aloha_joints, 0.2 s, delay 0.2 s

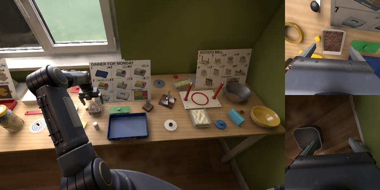R joints 21 24 -34 113 1 31 -52, 286 -480 132, 0 0 -100, 0 -100 0, 110. L joints 41 49 5 69 -25 52 1, 477 540 85, 0 0 -100, 44 -90 0, 110. Torso joints 579. Base. Head 20 48. Camera 46 27 811, 63 23 -75, 34 -94 0
[0.719, 0.855, 0.083, 1.197, -0.429, 0.911, 0.020, 1.00, 0.368, 0.415, -0.598, 1.977, 0.023, 0.537, -0.912, 1.00, 0.579, 0.000, 0.000, 0.000, 0.351, 0.839]

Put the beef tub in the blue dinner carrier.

[0.728, 0.917, 0.072, 1.182, -0.435, 0.860, 0.021, 1.00, 0.368, 0.415, -0.598, 1.977, 0.023, 0.537, -0.912, 1.00, 0.579, 0.000, 0.000, 0.000, 0.351, 0.839]
